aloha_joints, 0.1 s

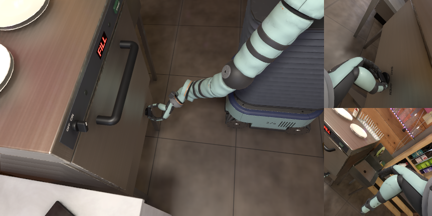R joints 152 42 -71 102 -123 125 -130, 403 43 1129, 0 0 -100, 100 0 0, 81, tips 13 -10 103, 18 89 104, 3 90 105. L joints 41 25 -64 40 -24 -54 -91, 570 322 420, 99 -4 -16, 8 -72 69, 24, tips 14 -20 104, 17 -61 106, 3 -52 103. Torso joints 110. Camera 331 734 1340, 18 -42 -89, -98 -17 -12
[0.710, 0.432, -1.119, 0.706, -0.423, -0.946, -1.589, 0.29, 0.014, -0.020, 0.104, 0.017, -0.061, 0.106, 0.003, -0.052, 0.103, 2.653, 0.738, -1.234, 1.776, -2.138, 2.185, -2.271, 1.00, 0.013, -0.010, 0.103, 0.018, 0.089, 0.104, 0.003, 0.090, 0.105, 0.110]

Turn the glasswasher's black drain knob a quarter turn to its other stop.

[0.714, 0.419, -1.122, 0.683, -0.429, -0.959, -1.593, 0.11, 0.013, -0.040, 0.098, 0.017, -0.044, 0.102, 0.003, -0.051, 0.103, 2.653, 0.738, -1.234, 1.776, -2.138, 2.185, -2.270, 1.00, 0.013, -0.010, 0.103, 0.018, 0.089, 0.104, 0.003, 0.090, 0.105, 0.110]
